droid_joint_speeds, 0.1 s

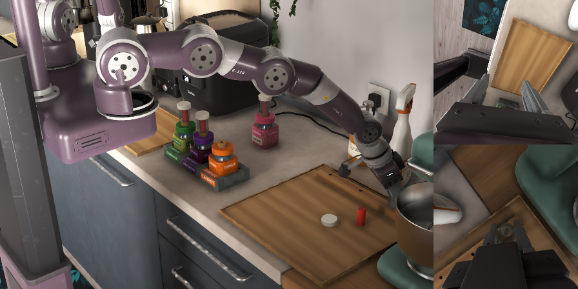R joints 27 90 10 33 1 21 0, 623 -469 63, 39 -19 -90, -45 -89 0, 36. L joints 36 28 38 102 0 13 -117, 323 379 180, -1 -1 -100, 99 16 -1, 69. Torso joints 964. Base. Camera -495 -1311 914, 51 73 -46, 81 -59 -5

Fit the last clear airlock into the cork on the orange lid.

[0.00, -0.72, 0.30, 0.53, 0.01, -0.11, -0.01, 0.70, 0.00, 0.00, 0.00, 0.00, 0.00, 0.00, 0.00, 0.26, 0.000, 0.000, 0.000, 0.00]
